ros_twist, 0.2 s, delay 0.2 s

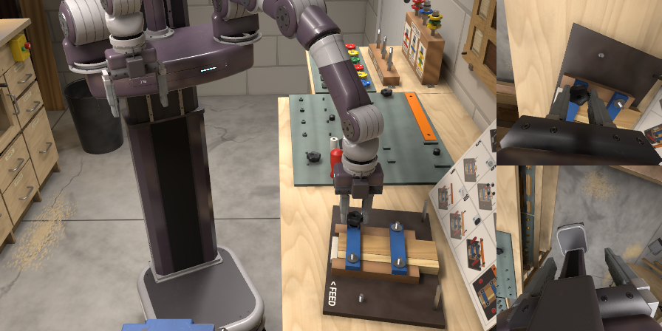R 321 -139 1162, 0 0 -100, 0 -100 0, 94. L 597 232 931, 0 0 -100, 43 91 0, 35. Base. Camera 1322 -286 1630, -78 30 -54, 39 92 -4

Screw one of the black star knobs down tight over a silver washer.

right_twist: {linear: {x: 0.000, y: 0.000, z: 0.000}, angular: {x: 0.00, y: 0.00, z: 0.00}}
right_gripper: {position: 0.094}
left_twist: {linear: {x: 0.000, y: 0.000, z: 0.000}, angular: {x: -0.01, y: 0.02, z: -2.15}}
left_gripper: {position: 0.000}
cmd_vel: {linear: {x: 0.000, y: 0.000}, angular: {z: 0.00}}
